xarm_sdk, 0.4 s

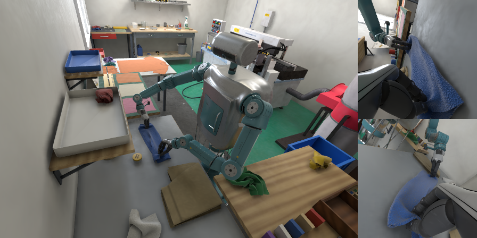R 455 -315 18, -1 17 -99, -10 98 17, 4, tips 17 36 125, 21 55 126, 5 56 126. L 439 -9 40, 57 3 -82, -17 98 -8, 0, tips 14 -34 124, 22 -49 125, 8 -48 125. Base. Camera 666 693 860, -35 -73 -59, -92 38 7
right.set_servo_cartesian([455.2, -315.3, 18.4, 170.2, 0.4, -174.3])
right.set_gripper_position(33)
right.move_thumb(16.9, 36.5, 124.7)
right.move_index(21.4, 54.8, 126.4)
right.move_middle(5.3, 55.6, 126.3)
left.set_servo_cartesian([438.8, -8.7, 39.6, -174.6, 34.7, -167.2])
left.set_gripper_position(0)
left.move_thumb(14.5, -34.5, 124.4)
left.move_index(21.9, -49.3, 125.4)
left.move_middle(8.0, -48.5, 124.7)
base.move(0.0, 0.0, 0.0)

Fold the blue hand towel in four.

right.set_servo_cartesian([453.9, -317.6, 14.0, 170.7, 0.1, -174.3])
right.set_gripper_position(0)
right.move_thumb(19.7, 70.0, 109.0)
right.move_index(18.9, 29.9, 114.3)
right.move_middle(5.1, 41.9, 119.9)
left.set_servo_cartesian([427.2, -8.0, 33.4, -175.8, 27.3, -167.9])
left.move_thumb(18.9, -67.1, 109.2)
left.move_index(18.1, -26.9, 113.5)
left.move_middle(5.4, -39.1, 119.6)
base.move(0.2, 0.1, 0.0)
